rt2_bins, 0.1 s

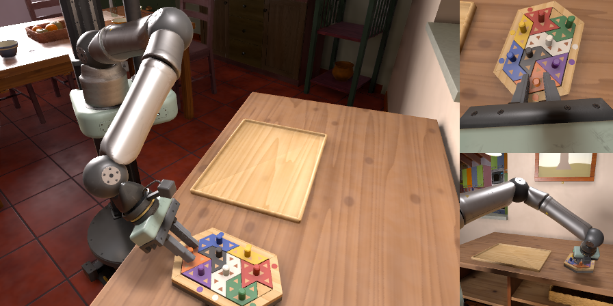R 694 13 44, 40 51 -76, 79 -61 0, 24. Base. Camera 1128 -126 593, -73 39 -57, 47 88 0

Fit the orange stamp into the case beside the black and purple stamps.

0 128 128 133 128 128 128 200 128 128 128
